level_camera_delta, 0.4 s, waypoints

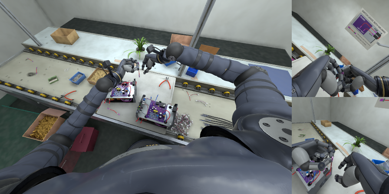R -11 425 437, -43 89 -15, -32 0 95, 9, tips 15 30 125, 16 65 126, 6 44 74, -10 40 66, -22 39 60. L -38 375 432, 93 18 32, 33 0 -94, 0, tips 18 -37 107, 19 -54 108, 7 -45 65, -10 -41 58, -22 -41 53. Base. Head -13 60. Camera 730, 0 86 51, 100 0 0

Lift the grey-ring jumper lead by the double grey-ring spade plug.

R499500500500499500499t500500500i499500499m500500499r500500500l500500500 L499500499500500500500t501496498i501503498m500500500r500500500l501501501 B500500501
